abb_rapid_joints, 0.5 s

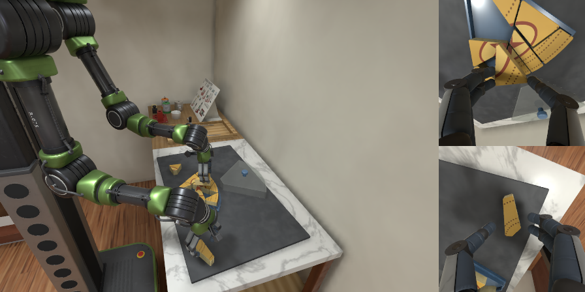R joints 33 -5 100 34 -73 120, 437 -384 951, 0 0 -100, -92 -39 0, 53, tips 0 -36 145, 12 34 146, -12 34 147. L joints -42 22 72 -39 -94 -77, 530 -83 990, 11 -9 -99, 48 88 -3, 52, tips 0 35 145, 12 -34 147, -12 -35 146. Torso joints 822. Base. Camera 323 -819 1585, 28 82 -50, 95 -31 4
T_ROB_R: MoveAbsJ [33.2,-5.5,99.8,33.9,-72.5,119.8], vmax, fine, tool0;
T_ROB_R: g_MoveTo 52.9;
T_ROB_R: Set_thumb [0.0,-35.8,145.4];
T_ROB_R: Set_index [11.5,34.0,146.3];
T_ROB_R: Set_middle [-11.5,34.4,146.5];
T_ROB_L: MoveAbsJ [-41.5,21.8,71.8,-39.4,-94.3,-77.1], vmax, fine, tool0;
T_ROB_L: g_MoveTo 52.1;
T_ROB_L: Set_thumb [0.0,34.8,145.0];
T_ROB_L: Set_index [11.5,-34.1,146.6];
T_ROB_L: Set_middle [-11.5,-34.7,146.4];
Set_torso [822.3];
Set_base [0.0,0.0,0.0];

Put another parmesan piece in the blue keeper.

T_ROB_R: g_MoveTo 53.4;
T_ROB_R: Set_thumb [0.0,-36.1,145.5];
T_ROB_R: Set_index [11.5,34.1,146.3];
T_ROB_R: Set_middle [-11.5,34.8,146.6];
T_ROB_L: MoveAbsJ [-44.2,22.6,68.2,-34.5,-69.4,-118.1], vmax, fine, tool0;
T_ROB_L: g_MoveTo 37.2;
T_ROB_L: Set_thumb [0.0,25.3,143.6];
T_ROB_L: Set_index [11.5,-26.4,145.5];
T_ROB_L: Set_middle [-11.5,-26.0,145.2];
Set_base [0.0,-0.1,0.0];
